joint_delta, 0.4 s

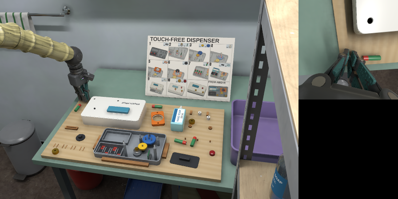R joints 120 -13 -23 78 34 -51 97, 893 -269 44, 0 0 -100, -85 52 0, 8. Torso joints 596. Base. Camera -252 -736 866, 80 10 -59, 6 -99 -8

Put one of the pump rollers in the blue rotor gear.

R541506498529489488478492 B500500500
